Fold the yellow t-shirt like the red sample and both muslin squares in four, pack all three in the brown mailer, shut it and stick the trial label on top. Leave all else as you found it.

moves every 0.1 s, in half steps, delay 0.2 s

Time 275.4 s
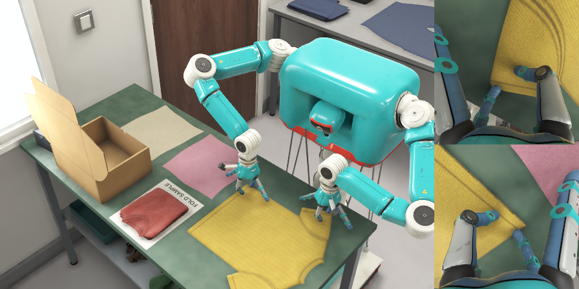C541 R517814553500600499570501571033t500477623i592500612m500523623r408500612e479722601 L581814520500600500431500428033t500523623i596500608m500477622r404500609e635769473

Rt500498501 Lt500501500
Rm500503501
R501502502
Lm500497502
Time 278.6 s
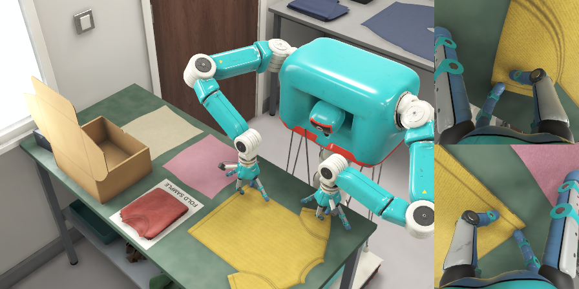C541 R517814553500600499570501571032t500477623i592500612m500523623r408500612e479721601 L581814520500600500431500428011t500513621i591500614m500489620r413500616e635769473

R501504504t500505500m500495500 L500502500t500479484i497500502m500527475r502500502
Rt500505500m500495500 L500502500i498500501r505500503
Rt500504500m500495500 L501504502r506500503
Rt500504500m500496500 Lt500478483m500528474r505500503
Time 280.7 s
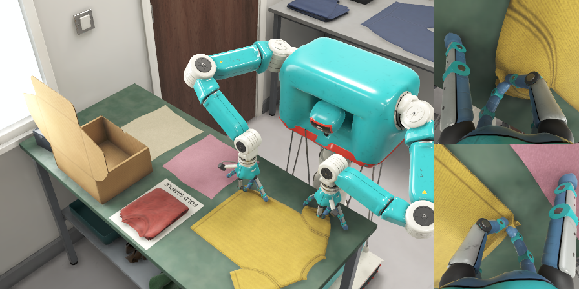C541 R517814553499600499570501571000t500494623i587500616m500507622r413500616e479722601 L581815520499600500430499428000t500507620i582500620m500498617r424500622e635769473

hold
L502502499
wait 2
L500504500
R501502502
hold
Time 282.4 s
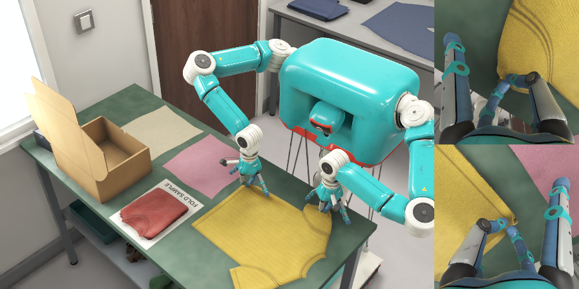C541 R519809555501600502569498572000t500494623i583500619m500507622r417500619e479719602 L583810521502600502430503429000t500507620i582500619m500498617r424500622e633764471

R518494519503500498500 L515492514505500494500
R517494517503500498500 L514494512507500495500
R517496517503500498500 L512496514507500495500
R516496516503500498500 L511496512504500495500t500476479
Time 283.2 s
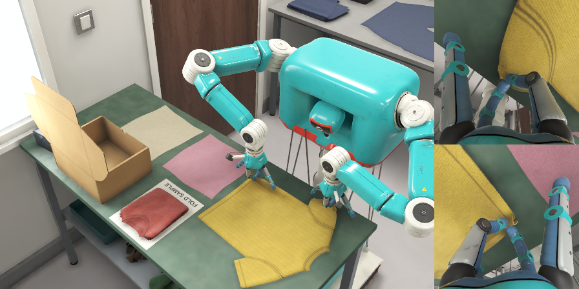C541 R526808561505600505569493572000t500494623i583500619m500507622r417500619e479718603 L587808527510599510431514429000t500507620i583500619m500498617r424500622e633764471

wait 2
R505498507500500497500 L506498505503500498500
R510498510502500496500 L510498510505500494500
R515496514505500497500 L515498514507500493500
R517496517505500497500 L518496519509500491500
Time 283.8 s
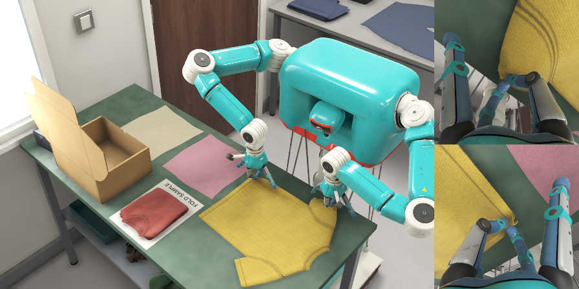C541 R526808562506600506569492572000t500494623i583500619m500507622r417500619e478718604 L588808527511599512431517429000t500507620i583500619m500498617r424500622e633765471

R521498519504500495500 L521496522510500490500
R522498524505502494500 L521498522512500489500
R522498524505502494500 L522498521512500489500
R522498521505500494500 L523498523512500489500
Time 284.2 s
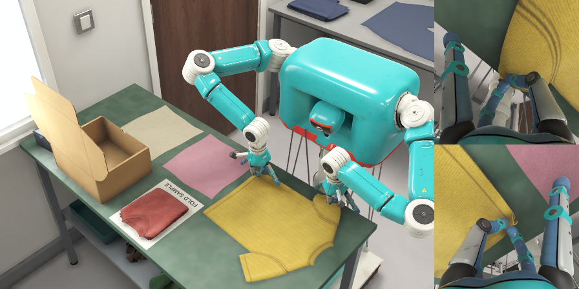C541 R530808566509599509569487571000t500494622i583500619m500507623r417500619e478719604 L592808532518597519433526431000t500507620i583500619m500498617r424500622e633766472

R521498519505500497500 L521498522512500489500
R518498519505500497500 L518498519509500489500
R514498517504500495500e500496500 L516498516507500493500
R512496514502500496500e502496499 L512498514505500494500
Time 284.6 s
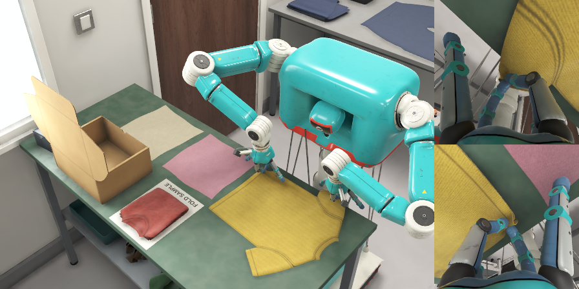C541 R535808571513598513569482570000t500494622i583500619m500507623r417500619e478720604 L597808536526593527435538434000t500507620i583500619m500498617r424500622e635769473

R507496507502500499500
L502498503
hold
hold
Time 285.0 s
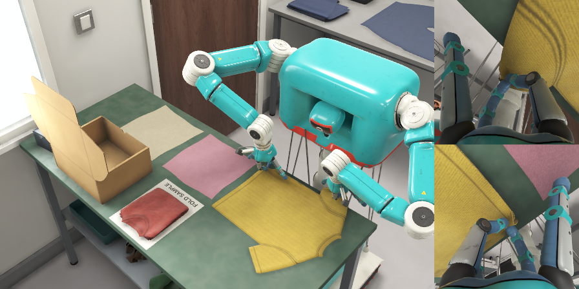C541 R537808573515598515568479570000t500494622i583500619m500507623r417500619e478720604 L599808538530591530437542435000t500507620i583500619m500498617r424500622e635770473

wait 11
L500496500
R500498500502500499500 L499490498
R500496500 L497482495
R500496500503500498500 L494478495502502499500
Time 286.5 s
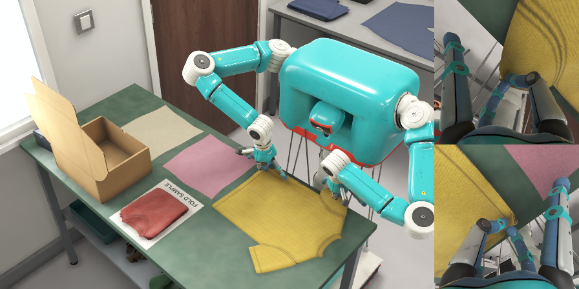C541 R537808573515598515568479570000t500494622i583500619m500507623r417500619e478720603 L599808538530591530437542435000t500507620i583500619m500499617r424500622e634770473

R500496500505500497500 L491476491
R500496500504500495500 L489474491502500499500
R498496501504500495500 L488474489e491468487
R497496500507500495500 L486474488e488456484
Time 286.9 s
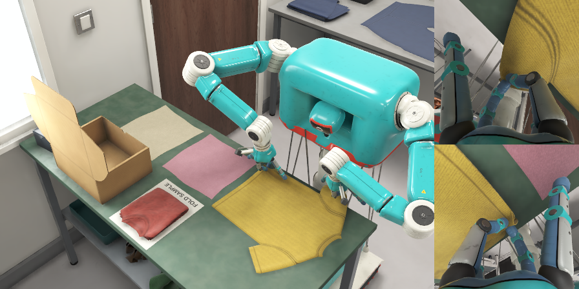C541 R536808573517597518568476569000t500494622i583500619m500507623r417500619e478720604 L597804537530590530437543436000t500507620i583500619m500499617r424500622e633768472

R497496500507500495500 L484472484502500499500e491462487
R499496498505500494500 L480474482503500498500
R496494498507500493500m500461458 L476474480505500497500
R492494496509500491500 L474474477505502497500
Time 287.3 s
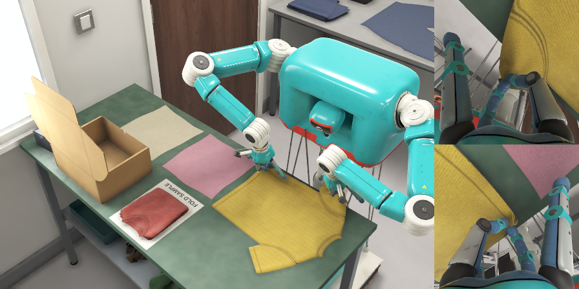C541 R536807572521595521567470568000t500494622i583500619m500507623r417500619e478721604 L594798534531590531437544436000t500507620i583500619m500499617r424500622e631760470

R493496493509500491500 L472476474505502497500e487474495
R494496495509500491500 L470482472504500495500e484462492
R494496495509500491500 L470488472505500494500e485472496
R491498494511500492500 L469494473505500494500
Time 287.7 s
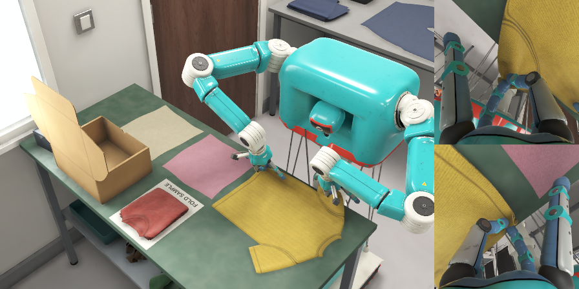C541 R535806571526593527565462566000t500494622i583500619m500507623r417500619e477723605 L588793529533588535438548438000t500507620i583500619m500499617r424500622e628756469

R491498491510500490500 L469496473505500494500
R493500493509500491500 L470498472505500494500e481484501
R491500494509500491500 L469498473507500493500e480476499
R491500494509500491500 L468500471507500493500e478484503
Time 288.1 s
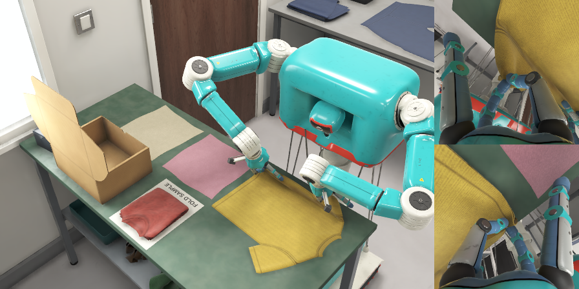C541 R533806570533588534562453563000t500494622i583500619m500507623r417500619e477726604 L581792522537584538441553440000t500507621i583500619m500499617r424500622e625752469

R491500494510500490500 L468506471508500494500e473486507
R493502493510500490500 L468514471505500494500e471486508
R493504493509500491500 L468518471505500494500e469496512
R492504496507500493500 L470522472507500493500e468498513
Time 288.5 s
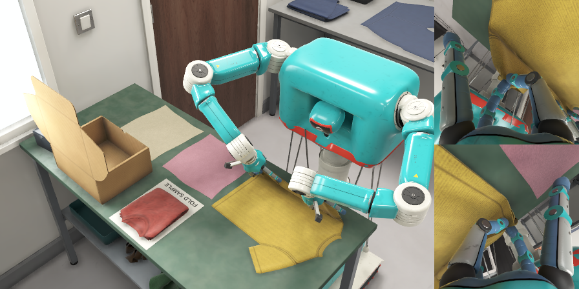C541 R531807569539583540558444560000t500495622i583500619m500507623r417500619e477730604 L574792516542580543444560443000t500507620i583500619m500499617r424500622e620748469

R492504496507500493500 L473524475505500494500e468494513
R495504496508500494500 L476524480505500497500e470500514
R496502498507500495500 L479524481503500498500e476510515
R496502498505500494500 L481524484503500498500
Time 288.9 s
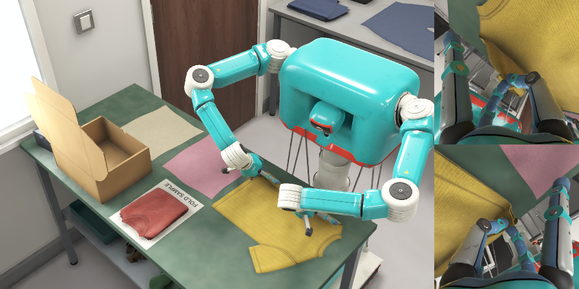C541 R529808567544578545554437556000t500495622i583500619m500507623r417500619e478733602 L567798510546575547447566446000t500507620i583500619m500499617r424500622e613746472

R498502497505500494500 L484524487502500496500
R499502498505500497500 L486524488502502496500e475506517
R499502498503500498500 L489522491503502498500e476498515
R498502501503500498500 L490518492502500499500e482502513
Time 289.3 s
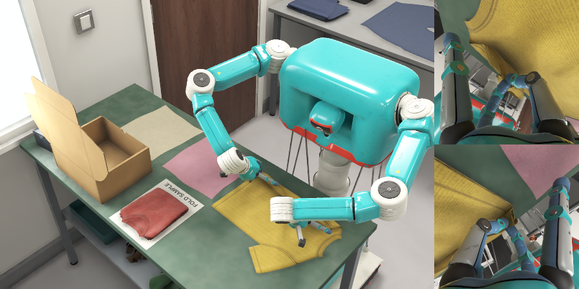C541 R528809566547573549551432553000t500495622i583500619m500507623r417500619e479736601 L563803506548573549449569448000t500507621i583500619m500499617r424500622e607749475

R498500501503500498500 L493514493e485510510
R500498500 L497508495502500499500e491506509
hold
hold
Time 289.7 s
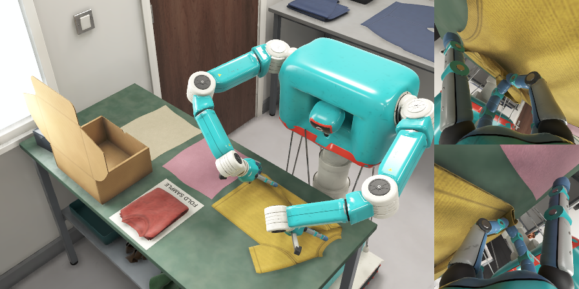C541 R528810566549571551550430551000t500495622i583500619m500508623r417500619e480738600 L560808504549571550450570450000t500507621i583500619m500499617r424500622e603750478

hold
L501496502m500528472
hold
hold
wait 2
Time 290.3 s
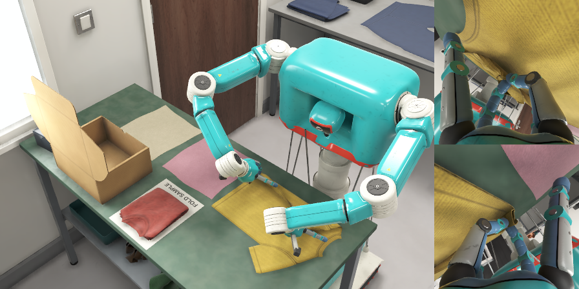C541 R528810566549571551550430551000t500495622i583500619m500508623r417500619e480738600 L560808504549570551450571450000t500507621i583500619m500499617r424500622e603750479

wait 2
Rt500529474i503500498r497500498 Li502500498
Rt500521482i504500498m500468470r496500498 Lt500482486i504500497m500520482r496500498
Rt500501495i506500495m500491490r494500495 L500498500t500499497i507500495m500499499r489500494
Rt500484500i510500492m500512499r490500492 Lt500514502i513500490m500481506r481500487
R500498500t500481502i508500494m500517501r492500494 Lt500517502i511500491m500476506
R500498500499500498500t500480503i509500493m500521503r491500493 L500496500497500500500t500516503m500475506
R500496500t500491502m500512502 Lt500507502i505500496m500488503r495500496
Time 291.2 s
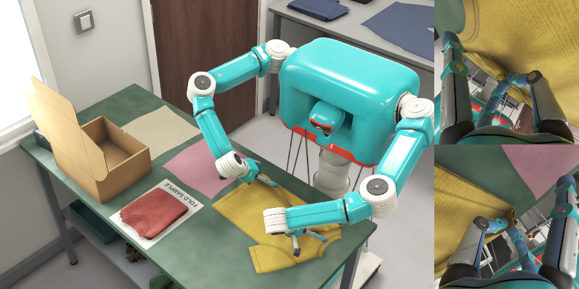C541 R528810566549571551550430551002t500492620i587500615m500507620r413500615e480738600 L560808504549570551450571450001t500510620i586500617m500496617r415500617e603750479

Rt500499501m500504501 L498496501t500501501i504500497m500496501
R499496498t500502500 L497496500498500501500t500499500m500501500
R497496495500500503500m500499500 L498494497498498504500i503500497r499500500
R493492493496500505500m500499500 L495492493496498505500i503500497
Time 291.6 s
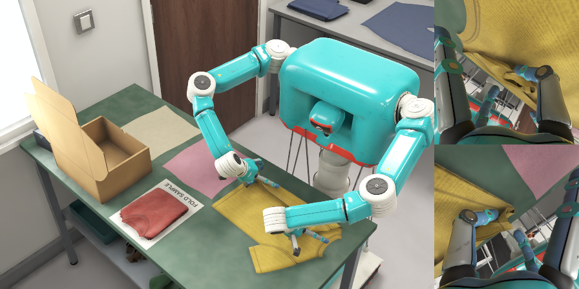C541 R528809566549571550549429551037t500475623i596500609m500525623r404500609e480738600 L559808503550571550450570449036t500525624i592500612m500475623r404500609e602750479

R490490490495500506500 L490490490495500503500i503500497
R486488488493500505500 L485486486493500505500i502500498
R482486485493500505500 L483484483495500506500r499500499
R481482484491500509500 L482480481491500509500
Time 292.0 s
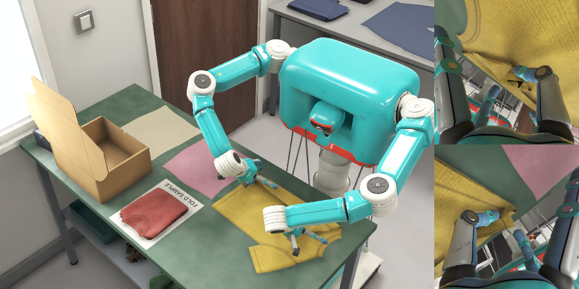C541 R526809564547573549551432553034t500476623i596500609m500524623r404500609e480736600 L558807502547573549449568447034t500524623i593500612m500476623r404500609e602748479

R480476482489500512500 L483478483488500511500i502500498
R478466479484500516500 L482468481484500516500i504500496
R477458477479500519500 L481458479481500521500
R473450475478500521500 L478452479479500522500
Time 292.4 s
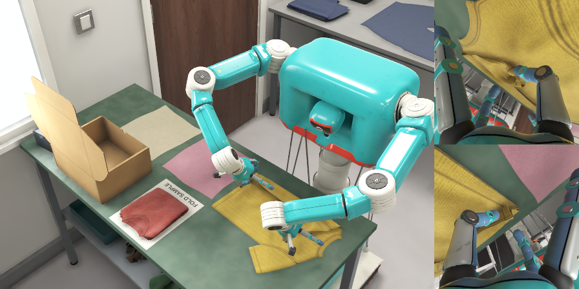C541 R521805560543579544555439557034t500476623i596500609m500524623r404500609e479732600 L554804498543579544445561443034t500524623i592500612m500476623r405500610e601744479

R470446475478500521500 L478450479478500521500
R470448475479500519500 L477452477478500521500
R473452475479500519500 L479454478479500519500
R474456477483500517500 L481458479483500517500
